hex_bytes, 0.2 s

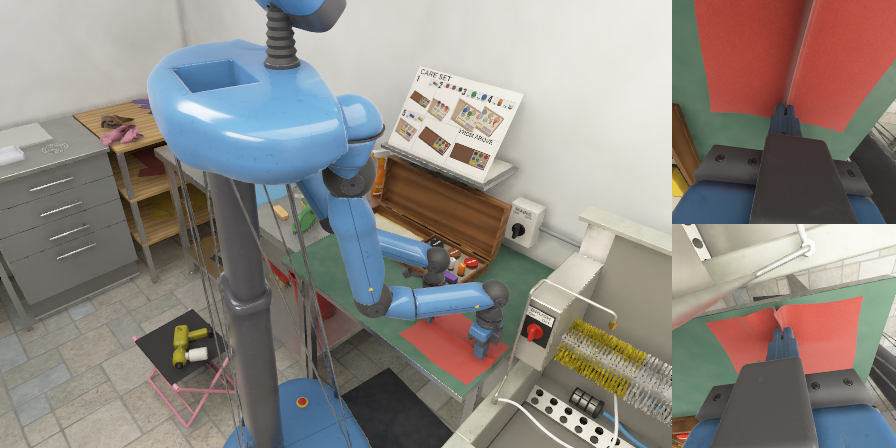R 408 1068 937, 0 100 0, -75 0 -66, 2. L 285 1068 1080, 0 100 0, -75 0 -66, 2. Base. Camera 1949, 0 56 83, 100 0 0

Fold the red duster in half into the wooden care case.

7FC7FB733800800800F0C8057FA73A800800800FFF800800800
